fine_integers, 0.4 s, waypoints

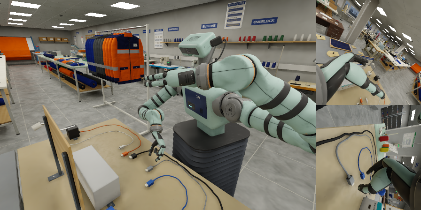R 409 89 69, 56 17 -81, -29 96 0, 23, tips 13 14 104, 13 63 105, 5 37 62. L 443 229 482, 5 -99 -16, -99 -8 15, 81, tips 13 10 103, 18 -89 104, 3 -89 105. Base. Camera 640 636 565, -38 -85 -36, -91 41 1
40912,8909,6881,-3635,24985,1212,2286,1286,1440,10449,1276,6319,10542,527,3652,6229,44333,22876,48173,14455,-11719,10580,8060,1270,1028,10333,1783,-8897,10428,342,-8946,10526,0,0,0

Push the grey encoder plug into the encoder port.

42542,9425,2515,-3556,25009,1173,298,1367,2473,10344,1378,5318,10335,515,3656,6131,44335,22902,48163,14468,-11725,10570,8060,1268,1025,10334,1784,-8896,10429,342,-8945,10527,21,-21,0
